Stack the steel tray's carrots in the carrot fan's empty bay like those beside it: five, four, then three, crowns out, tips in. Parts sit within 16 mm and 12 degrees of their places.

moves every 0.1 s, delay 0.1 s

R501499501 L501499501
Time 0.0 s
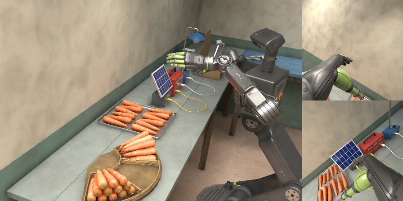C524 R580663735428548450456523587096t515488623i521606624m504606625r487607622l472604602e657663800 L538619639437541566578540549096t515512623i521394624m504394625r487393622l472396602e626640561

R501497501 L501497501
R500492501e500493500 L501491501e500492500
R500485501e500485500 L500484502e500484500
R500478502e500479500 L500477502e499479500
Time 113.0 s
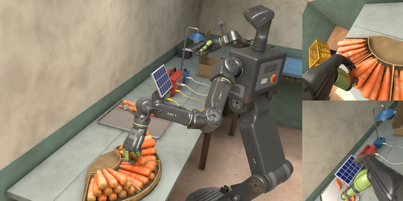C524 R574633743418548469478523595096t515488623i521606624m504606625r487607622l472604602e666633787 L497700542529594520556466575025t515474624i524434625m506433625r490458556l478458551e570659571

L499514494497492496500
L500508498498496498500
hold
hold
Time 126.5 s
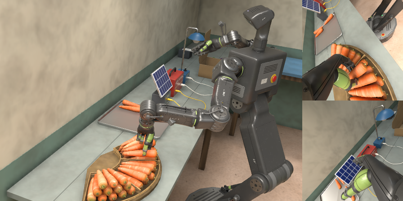C524 R574633743418548469478523595096t515488623i521606624m504606625r487607622l472604602e666633787 L508704565487594470484468407025t515473624i524431625m506434625r490457556l478458551e579656567

L501498501
hold
L501505501500499500500
L502513502
L502516502
L501514501
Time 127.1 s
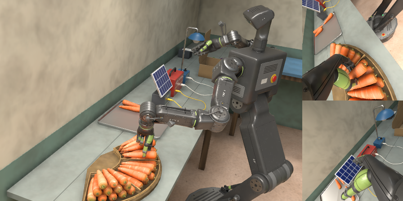C524 R574633743418548469478523595096t515488623i521606624m504606625r487607622l472604602e666633787 L508707566487594469485468407025t515473624i524431625m506434625r490457556l478458551e580658567

L500511501
L500508500t500489498m500504499
L501504500t500496499i500503499m500502499
Lt500501500i500499500m500499500
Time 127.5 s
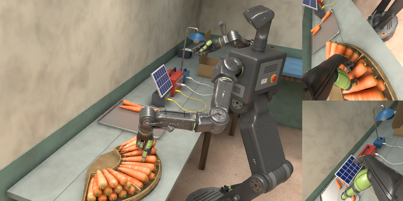C524 R574633743418548469478523595096t515488623i521606624m504606625r487607622l472604602e666633787 L508712566487594469485468407026t515473624i524431625m506434625r490457556l478458551e579659568

L501499501t501503500i500497500m500497500
Lm500498500
hold
hold
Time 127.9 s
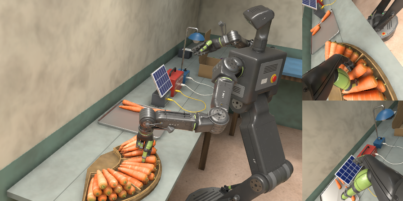C524 R575633743418548469478523595096t515488623i521606624m504606625r487607622l472604602e666633787 L508713566487594469485468407030t515475624i524429625m506431625r490457556l478458551e579659568

L501494501
L501487502i500498500
L501478503i500499500
L500470505t500501500i500501500m500498500r500500503l500501504
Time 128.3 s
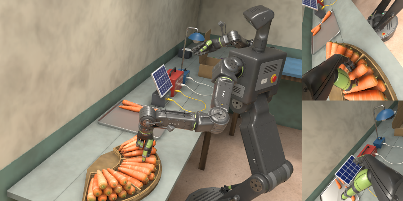C524 R574633743418548469478523595096t515488623i521606624m504606625r487607622l472604602e666633787 L508709566487594469485468407031t515476624i524428625m506431625r490457556l478458551e580658567

L497466515503500500500i500501500r500501503l500501503e495490497
L494466528507501501500t500501500r500502507l501502506e491494500
L492474538510502503500t500501500r500501504l500500503e491501503
L490482545511503505500l500500503
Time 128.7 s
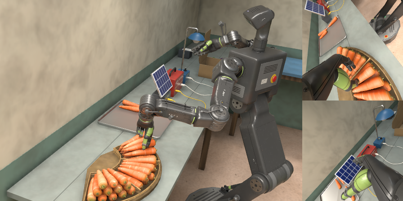C524 R575633743418548469478523595096t515488623i521606624m504606625r487607622l472604602e666633787 L506696575485596476484474405033t515477624i524429625m506429625r490459561l478460555e577656567

L489490549509503506500r500500502l500500502
L489494551507502506500
L490496551505502506500r500500502
L490497551504502506500r500500502l501500501
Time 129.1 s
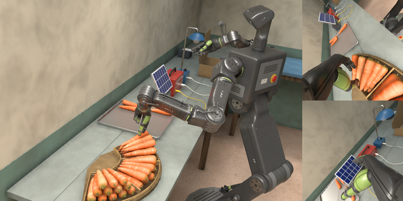C524 R574633743418548469478523595096t515488623i521606624m504606625r487607622l472604602e666633787 L500692596476596488483484403033t515477624i524429625m506429625r490459564l478460558e573660570

L489497552504502505500
L489496551505502503500e482500508
L489496551505502502500r500501501l500501501e480497508
L490497551505501500500
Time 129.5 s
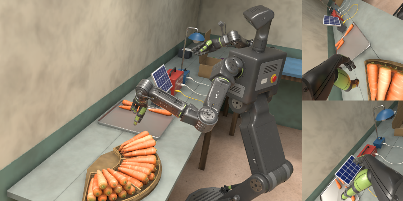C524 R574633743418548469478523595096t515488623i521606624m504606625r487607622l472604602e666633787 L495691615471595493481487403033t515477624i524429625m506429625r490459565l479460559e568661573

L491498551506501499500
L493498551506502498500
L495498552507502497500
L496499552508501495500
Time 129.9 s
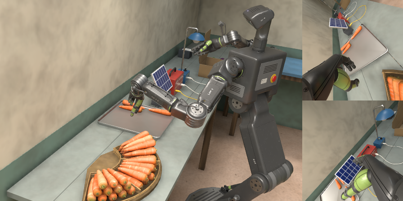C524 R574633743418548469478523595096t515488623i521606624m504606625r487607622l472604602e666633787 L490690638472596501478495402033t515477624i524429625m506429625r490460566l479461560e557659578

L498500551508501495500e474486514
L500501551507502495500
L501501552508502494500
L501501551508502495500
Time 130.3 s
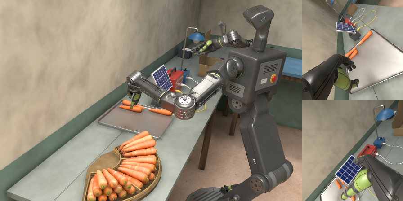C524 R574633743418548469478523595096t515488623i521606624m504606625r487607622l472604602e666633787 L488691664481597513476508403033t515477624i524429625m506429625r490460566l479461560e542651586

L501502549507501495500
L501502547507501495500
L501502548507501496500
L502504551507501496500
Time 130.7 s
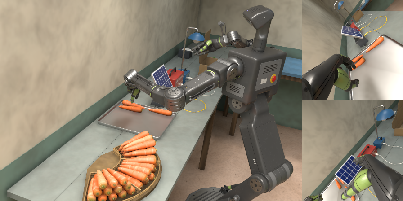C524 R574633743418548469478523595096t515488623i521606624m504606625r487607622l472604602e665633787 L488692682488597522475518405033t515477624i524429625m506429625r490460566l479461560e535651595

L503508551507501496500
L503515549506501497500
L502524540505501498500
L502531527504501499500
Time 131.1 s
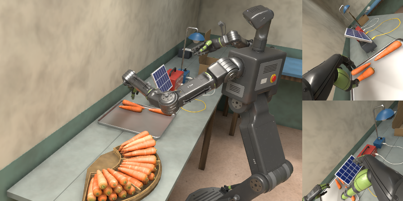C524 R574633743418548469478523595096t515488623i521606624m504606625r487607622l472604602e665633787 L488697707495595532475529408033t515477624i524429625m506429625r490460566l479461560e532666617

L502531515504501499500
L502526506
L502516501502500500500
L502506500
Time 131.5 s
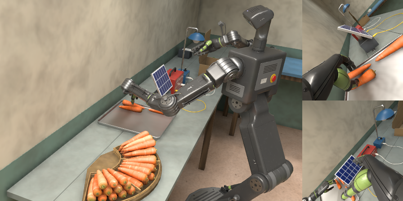C524 R574633743418548469478523595096t515488623i521606624m504606625r487607622l472604602e665633787 L488710713497593536474534409033t515477624i524429625m506429625r490460566l479461560e534672622

hold
hold
hold
L501498499
hold
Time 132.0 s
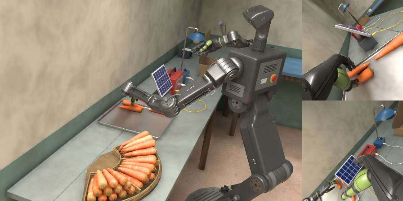C524 R574633743418548469478523595096t515488623i521606624m504606625r487607622l472604602e665633787 L488711713497593536474534410033t515477624i524429625m506429625r490460566l479461560e534673622

L501498498
hold
hold
L501500500
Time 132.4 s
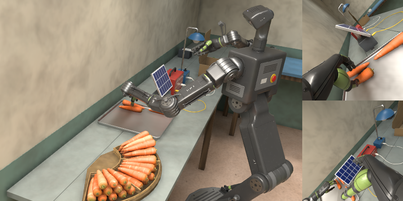C524 R574633743418548469478523595096t515488623i521606624m504606625r487607622l472604602e665633787 L488711713496593537474534410033t515477624i524429625m506429625r490460566l479461560e534672622

L501508501500499500500
L502517503500498500500
L502521504499498500500
L501519504
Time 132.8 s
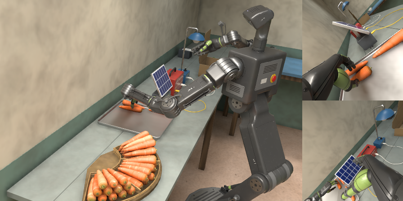C524 R574633743418548469478523595096t515488623i521606624m504606625r487607622l472604602e665633787 L488717714496593536476534409033t515477624i524429625m506429625r490460566l479461560e536675624

L501515503
L501512502
L501506501
hold
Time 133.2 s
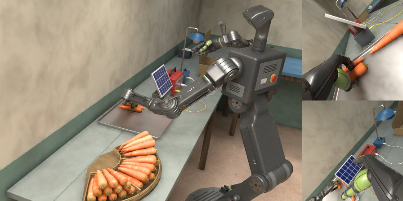C524 R574633743418548469478523595096t515488623i521606624m504606625r487607622l472604602e665633787 L488723715496593536476534409033t515477624i524429625m506429625r490460566l479461560e537677627

hold
Lt500496500i500505500m501504500
hold
Li500505500m500505500
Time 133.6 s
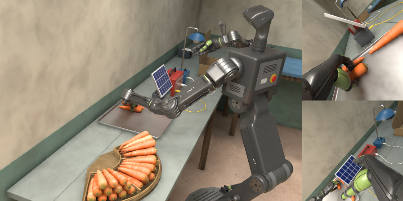C524 R574633743418548469478523595096t515488623i521606624m504606625r487607622l472604602e665633787 L488723715496593536476534409028t515475624i524431626m507432625r490460566l479461560e537677627

Lt500501500i500499500m500505500
Lt500497499i500503499m500501499
Lt501490498i499505499m500502499r500499498l500499498
Lt501484496i499508498m499504498r500500497l501500497
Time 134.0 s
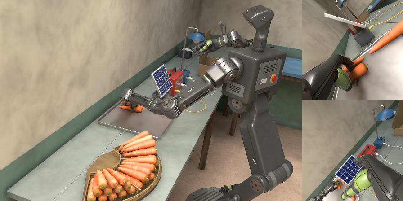C524 R574633743418548469478523595096t515488623i521606624m504606625r487607622l472604602e665633787 L488723715496593536476534409028t515476624i524432625m507434625r490460566l479461560e537677627

Lm499505498l501499497
L502490499t501487497i499508498m500506498r500500497l501499497
L501477499r500500497
L499463495499500500500l500500498
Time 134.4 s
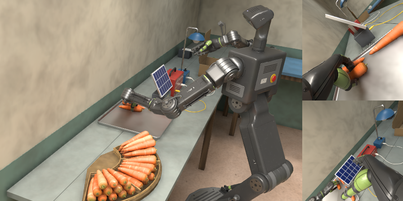C524 R574633743418548469478524595096t515488623i521606624m504606625r487607622l472604602e665633787 L488720715496593536476534409025t515473624i524432625m506434625r491460562l479460556e537676626

L497453488497501500500r500500497l500500498
L494452478496501500500
L491461466497501500500r500499497l500499498
L489473456498501501500e495478471
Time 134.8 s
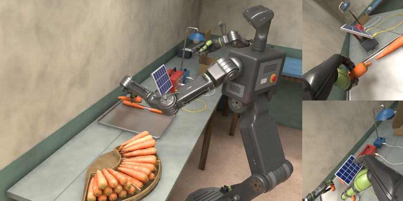C524 R574633743418548469478523595096t515488623i521606624m504606625r487607622l472604602e665633787 L485701705496595531475529408025t515474624i524432625m507434625r491460559l479460553e532667617

L487483450498501501500
L487491447498501502500r499499499l500499498
L487495447499501503500
L486496447500501504500
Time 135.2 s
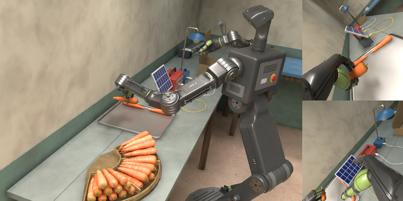C524 R574633743418548469478523595096t515488623i521606624m504606625r487607622l472604602e665633787 L480697686494595529473527407025t515474624i524432625m507434625r490459557l478458551e533661606

L486496447500501504500r500499499
L487496446499501504500
L487496446499501505500
L488497446499501505500
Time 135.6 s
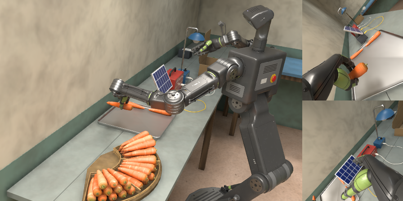C524 R574633743418548469478523595096t515488623i521606624m504606625r487607622l472604602e666633787 L473695659487595529470525408025t515474624i524432625m507434625r490458556l478458551e537654594

L490497446499500505500e506490485
L493496446499500505500e508491485
L498496446498501505500e510493485
L504497446496501503500
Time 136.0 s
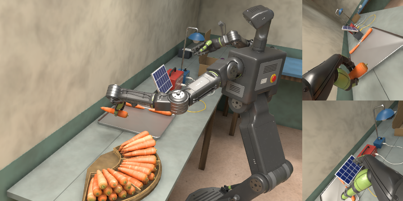C524 R574633743418548469478523595096t515488623i521606624m504606625r487607622l472604602e666633787 L470694639481594529468522408025t515474624i524432625m507434625r490458556l478458551e540651588

L509498446495500502500
L514498447494500501500
L519498448493501501500
L522498449492501499500
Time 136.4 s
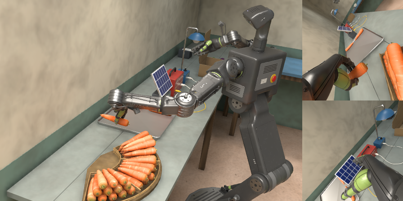C524 R574633743418548469478523595096t515488623i521606624m504606625r487607622l472604602e666633787 L475694613478595521467513407025t515473624i524432625m507434625r490458556l478458551e548651580

L524498449492500498500e517496484
L524498450491500497500
L525498451490501496500
L524498451490500495500
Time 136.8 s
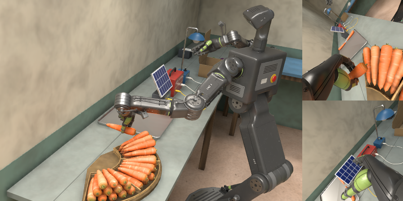C524 R574633743418548469478523595096t515488623i521606624m504606625r487607622l472604602e666633787 L485693591482598510466503406025t515473624i524432625m507434625r490458556l478458551e555649574

L524498450489500495500
L524499450489500494500
L524499450490501494500e505486493
L523500452490501494500
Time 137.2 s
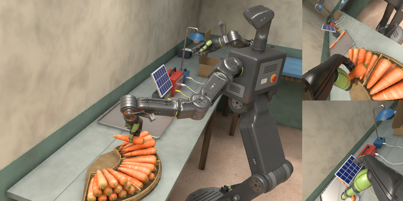C524 R574633743418548469478523595096t515488623i521606624m504606625r487607622l472604602e666633787 L494693572488599498465494406025t515473624i524432625m507434625r490458556l478458551e558647572

L521501457491500495500
L518505464493500496500
L514508473495500498500e500503501
L509507485496500499500
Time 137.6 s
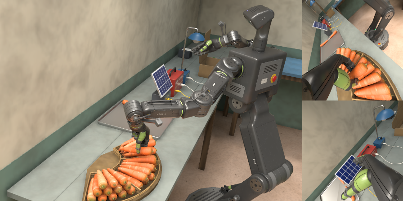C524 R574633743418548469478523595096t515488623i521606624m504606625r487607622l472604602e666633787 L503696554494599487464486408025t515473624i524432625m507434625r490458556l478458551e560643570

L505504494
L502500499
hold
hold
hold
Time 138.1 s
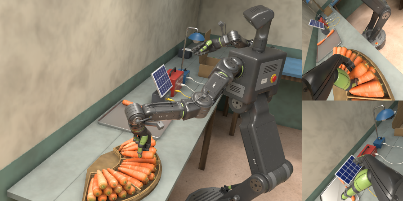C524 R574633743418548469478523595096t515488623i521606624m504606625r487607622l472604602e666633787 L504697552495599485464484408025t515473624i524432625m507434625r490458556l478458551e560644570

hold
L501499501
L501499502
L501499503
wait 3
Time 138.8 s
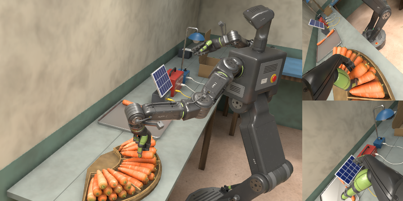C524 R574633743418548469478523595096t515488623i521606624m504606625r487607622l472604602e666633787 L504697553495599485464484408025t515473624i524432625m507434625r490458556l478458551e560644570

L502507501500501500500
L502516501
L502518500
L501514500
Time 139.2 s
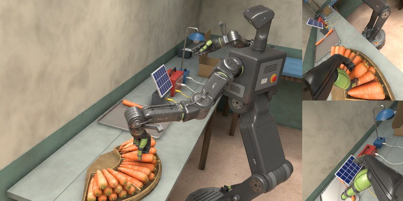C524 R574633743418548469478523595096t515488623i521606624m504606625r487607622l472604602e666633787 L504702553495599485463484408025t515473624i524432625m507434625r490458556l478458551e560645570

L501510501
L501508501t501490498i500506499m499504499r500499500
L502504500t500497500i500502500m500501500r500499500
Lt500501500i500499500m500499500r500501500
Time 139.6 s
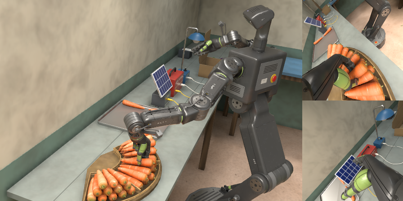C524 R574633743418548469478523595096t515488623i521606624m504606625r487607622l472604602e666633787 L504707552495599485463484408026t515474624i524432626m506433625r490457556l478458551e559648571

Lt500503500i500497500m500497500r500501500
hold
hold
L501498501t500500499
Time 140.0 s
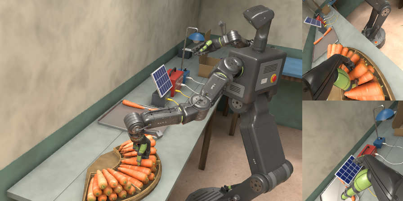C524 R574633743418548469478523595096t515488623i521606624m504606625r487607622l472604602e666633787 L504707552495599485463484408032t515477624i524429626m506431625r490458556l478458551e559647571

L501492501t500499500
L501484503
L500476507
L499472512t500501500m500499500r500500503l500501503
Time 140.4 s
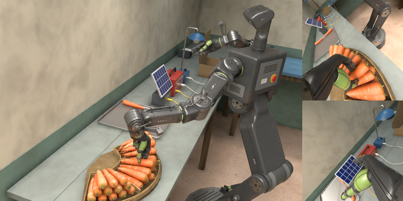C524 R574633743418548469478523595096t515488623i521606624m504606625r487607622l472604602e666633787 L504701554495599485463484408031t515476624i524429626m506431625r490458556l478458551e560646570

L496474527502500502500m500498500r500501504
L493481542504500504500r500503504l501502506e510506497
L492489551503501509500t500501500r500501506l500501503e515514497
L492496555501501513500
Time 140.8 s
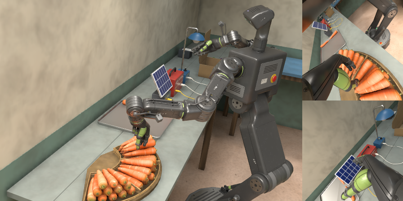C524 R574633743418548469478523595096t515488623i521606624m504606625r487607622l472604602e666633787 L501693566490599488464485408033t515477624i524429626m506429625r490460561l479460555e563647569

L492500556500500513500l500500502
L491501556500500511500r500500502
L490501555502500508500
L489501555504500505500l500500502
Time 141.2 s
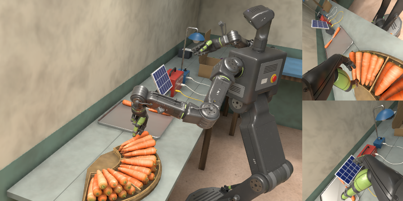C524 R575633743418548469478523595096t515488623i521606624m504606625r487607622l472604602e666633787 L496693590474596487466478408034t515477624i524429626m506429625r490460565l478460558e569655570

L489501555506500501500e484502509
L489501555507501499500
L489501554508501497500l501501501
L489501554509501496500
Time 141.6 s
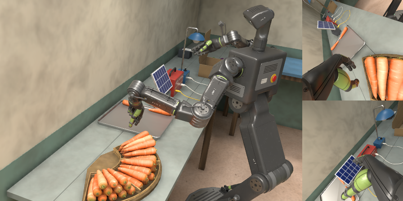C524 R574633743418548469478523595096t515488623i521606624m504606625r487607622l472604602e666633787 L490694616474596496466487407034t515477624i524429626m506429625r490460566l478461559e560657575

L490500554510501495500
L491500553510501494500e473491516
L493501554510501493500e473488516
L494501554509501494500
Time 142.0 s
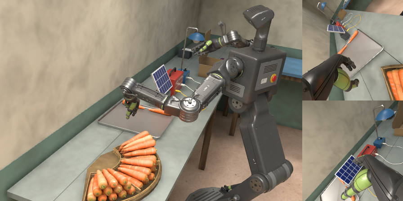C524 R574633743418548469478523595096t515488623i521606624m504606625r487607622l472604602e666633787 L485694640483598510464503407034t515477624i524429626m506429625r490460566l479461560e548653582

L496501554508501494500
L498501554508500494500
L499502553508500495500
L499502552507500495500
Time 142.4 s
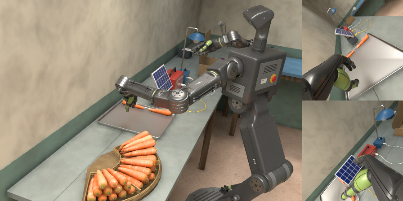C524 R574633743418548469478523595096t515488623i521606624m504606625r487607622l472604602e666633787 L484695664492597521464516408034t515477624i524429626m506429625r490460566l479461560e537650591

L500501553506500496500
L501501554506500496500
L501501555505500496500
L501501556504501497500
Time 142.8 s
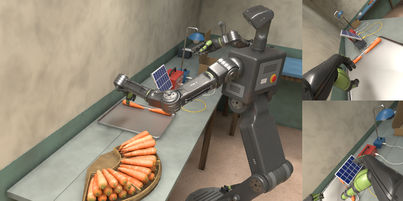C524 R574633743418548469478523595096t515488623i521606624m504606625r487607622l472604602e665633787 L483696684498596528464525410034t515477624i524429626m506429625r490460566l479461560e533658603

L501501555504500498500
L502502555504500498500
L503504554503500498500
L502508553503500499500
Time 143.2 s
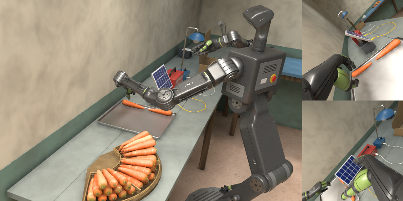C524 R574633743418548469478523595096t515488623i521606624m504606625r487607622l472604602e665633787 L483697709502594533465532412034t515477624i524429626m506429625r490460566l479461560e529664623

L502515546503500499500
L502522537
L502525523501500500500
L502523510501500500500
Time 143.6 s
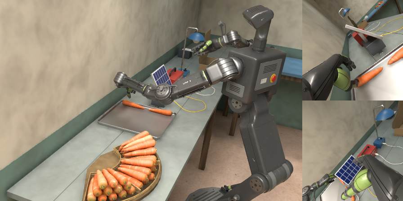C524 R574633743418548469478524595096t515488623i521606624m504606625r487607622l472604602e665633787 L483707728505593536465535413034t515477624i524429626m506429625r490460566l479461560e529666646

L501514502
hold
hold
hold
hold
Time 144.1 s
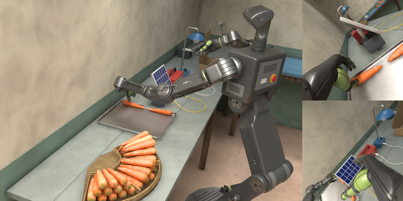C524 R574633743418548469478523595096t515488623i521606624m504606625r487607622l472604602e665633787 L483711729504593536465536413034t515477624i524429626m506429625r490460566l479461560e529667648

hold
hold
L502498499
L502498498
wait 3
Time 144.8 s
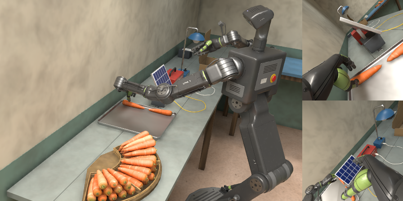C524 R574633743418548469478523595096t515488623i521606624m504606625r487607622l472604602e665633787 L483711728504593536465535413034t515477624i524429626m506429625r490460566l479461560e529667647

L502508502
L502518504500499500500
L502522504
L502519504
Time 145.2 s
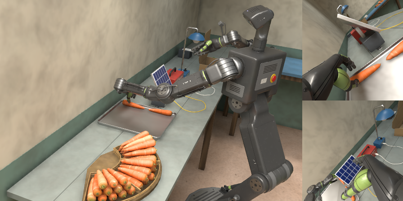C524 R574633743418548469478523595096t515488623i521606624m504606625r487607622l472604602e665633787 L483716729504593536466536413034t515477624i524429626m506429625r490460566l479461560e530668651

L501515503
L502511502
L502506500
L502501500
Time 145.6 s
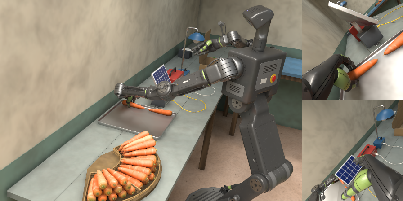C524 R574633743418548469478524595096t515488623i521606624m504606625r487607622l472604602e665633787 L483723731504593536466536413033t515477624i524429626m506428625r490460566l479461560e531667656

hold
Lt500497501i500506500m500505500
hold
Lt500496500i500506500m500505500
